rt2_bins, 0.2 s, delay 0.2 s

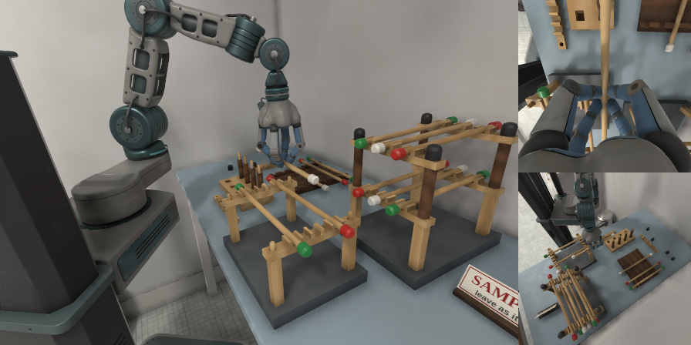R 259 -374 195, 1 0 -100, -20 -98 0, 15, tips 0 -17 155, 17 0 156, 0 17 156, -17 0 156. Base. Camera -411 -436 431, 91 17 -37, 15 -98 -10

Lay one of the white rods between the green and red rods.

0 90 126 129 129 129 128 255 128 128 128 128 128 128 128 128 128 128 128 128 128 128 128
